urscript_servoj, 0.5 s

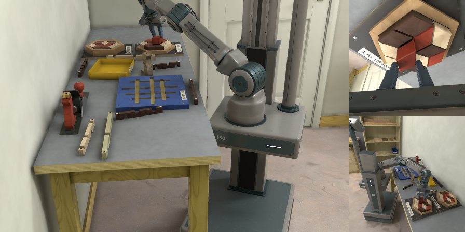R joints 107 57 -46 44 18 73 52, -399 -558 92, -42 4 -90, -10 -100 0, 34. Torso joints 335. Base. Camera 1485 251 648, -83 -32 -45, -35 94 -2
servoj([1.8665, 0.9992, -0.8078, 0.7679, 0.3148, 1.2680, 0.8996])
rq_move(177)
set_torso([0.335])
set_base([0.000, 0.000, 0.0000])

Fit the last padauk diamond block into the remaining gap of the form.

servoj([1.8563, 1.0046, -0.8067, 0.8021, 0.3157, 1.2342, 0.9049])
rq_move(184)
set_base([0.000, 0.000, -0.0004])
